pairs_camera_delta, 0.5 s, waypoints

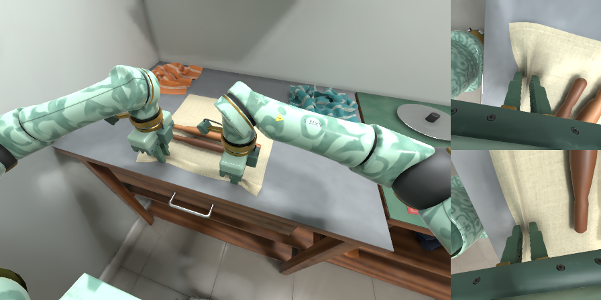R 27 68 458, 0 65 76, 30 -73 62, 13. L -175 16 502, 0 64 76, 32 -72 61, 14. Base. Head 18 50. Camera 1188, 0 -64 -77

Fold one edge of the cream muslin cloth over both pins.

R: position x=+2 y=-3 z=+4 rotation rx=+0.0 ry=+0.0 rz=+0.1 grip=-10 | L: position x=+1 y=-3 z=+5 rotation rx=+0.2 ry=+0.1 rz=-0.3 grip=-11 | base forward=+0 left=+0 turn_left=+0.0
